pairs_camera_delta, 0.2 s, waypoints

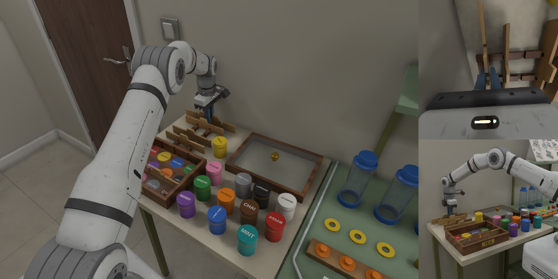R 1 -85 1051, 7 75 66, -57 57 -59, 9. Base. Camera 627, -5 -78 -63

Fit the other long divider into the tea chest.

grip=-9 | base forward=+0 left=+0 turn_left=+0.0
